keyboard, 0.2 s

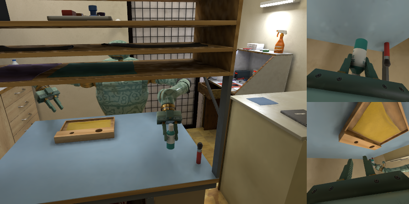R -515 384 950, 64 65 -41, 54 0 84, 31. L 72 437 728, 5 65 -76, 100 0 7, 35. Base. Camera 544, 0 35 94, 100 1 0

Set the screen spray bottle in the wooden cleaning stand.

L> d1 r8 x10
